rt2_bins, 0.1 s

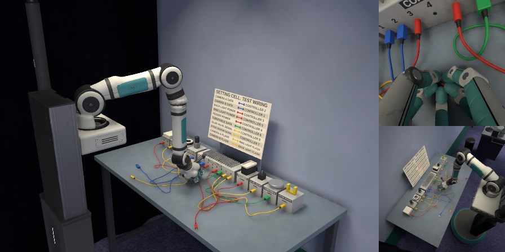R 594 -49 840, 64 29 -72, -65 -30 -70, 11, tips 0 -15 147, 14 -5 147, 7 9 145, -8 11 147, -14 -5 147. Base. Camera -488 -1369 1748, 58 74 -34, 79 -62 0

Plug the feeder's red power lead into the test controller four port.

0 127 128 128 128 128 128 196 128 128 128 128 128 128 129 130 127 127 130 128 128 128 128 128 128 128
